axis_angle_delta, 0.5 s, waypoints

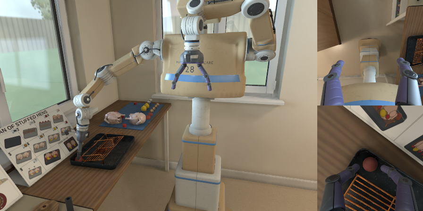R 277 -634 47, 14 -21 -97, -83 -55 0, 52, tips 0 -34 146, 0 34 146. L 284 -21 453, 0 0 -100, 0 -100 0, 126, tips 0 75 146, 0 -74 147. Base. Camera 1133 96 659, -91 -28 -32, -28 96 -3

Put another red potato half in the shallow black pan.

right position: -4.4 -1.9 5.9; rotation: 0.03 0.00 -1.00 18.9; gripper: 5.9; thumb: 0.0 -0.3 0.0; index: 0.0 0.3 0.0
left position: 0.0 0.0 0.0; rotation: 0.35 -0.94 0.00 0.1
base: 0.0 0.0 0.0
